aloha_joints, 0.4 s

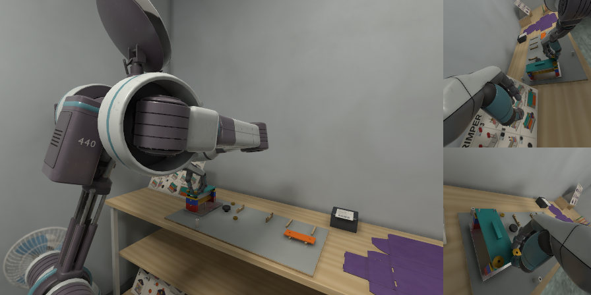R joints 103 -5 -105 100 -120 108 -35, 535 227 142, 1 1 -100, 77 -63 1, 14, tips 20 39 153, 34 73 154, 9 73 154. L joints 91 91 -74 98 118 -62 -50, 575 564 285, 0 0 -100, -64 77 0, 20, tips 21 -38 153, 30 -79 155, 6 -78 154. Torso joints 512. Camera -242 -659 550, 73 67 -14, 68 -73 4
[1.589, 1.585, -1.300, 1.718, 2.052, -1.083, -0.877, 0.17, 0.021, -0.038, 0.153, 0.030, -0.079, 0.155, 0.006, -0.078, 0.154, 1.795, -0.079, -1.824, 1.748, -2.090, 1.884, -0.612, 0.12, 0.020, 0.039, 0.153, 0.034, 0.073, 0.154, 0.009, 0.073, 0.154, 0.512]

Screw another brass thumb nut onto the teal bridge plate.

[1.589, 1.585, -1.301, 1.717, 2.054, -1.082, -0.880, 0.17, 0.022, -0.038, 0.153, 0.030, -0.079, 0.155, 0.006, -0.078, 0.154, 1.780, -0.096, -1.811, 1.712, -2.057, 1.925, -0.554, 0.00, 0.023, 0.051, 0.150, 0.032, 0.067, 0.153, 0.008, 0.068, 0.153, 0.512]
